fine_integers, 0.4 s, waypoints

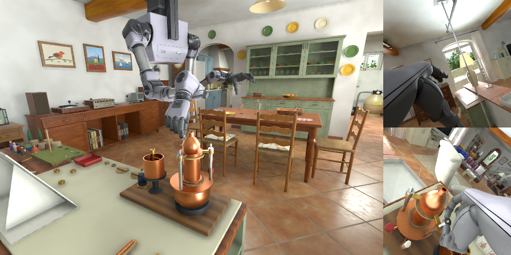R 567 -355 266, -1 0 -100, 49 -87 0, 6, tips 15 31 108, 22 58 109, 5 45 64, -12 42 57, -28 40 52. L 457 249 426, 66 -26 -71, -75 -13 -65, 96, tips 15 12 123, 26 -105 124, 5 -106 125, -16 -106 122, -40 -102 103. Base. Camera 1056 -781 467, -69 68 -25, 70 71 -1
56739,-35476,26590,30381,7874,-94,570,1527,3089,10776,2190,5835,10932,500,4482,6433,-1166,4192,5689,-2769,3999,5208,45650,24858,42602,-19091,18505,-10191,9600,1503,1197,12309,2592,-10545,12443,500,-10621,12529,-1612,-10633,12168,-3973,-10203,10318,0,0,0

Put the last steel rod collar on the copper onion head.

56726,-35499,26338,30381,7874,-94,0,1617,3484,10651,2191,5356,10668,500,4491,6435,-1156,4196,5681,-2747,4006,5201,45661,24856,42616,-19089,18513,-10198,9600,1500,1195,12309,2592,-10541,12444,500,-10617,12530,-1612,-10633,12168,-3972,-10201,10319,0,-3,2
